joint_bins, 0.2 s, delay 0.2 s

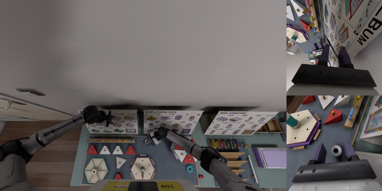R joints 7 23 -66 72 90 -52 70, 177 -31 67, -41 71 -57, 87 49 0, 52. L joints 21 56 -60 121 56 -68 -40, 319 217 280, -3 -30 -95, 100 -9 0, 28. Torso joints 701. Base. Head 0 69. Camera 216 0 994, 36 0 -93, 0 -100 0

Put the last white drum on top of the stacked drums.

128 125 129 121 130 127 123 141 128 128 128 128 128 128 128 77 128 128 128 128 128 128
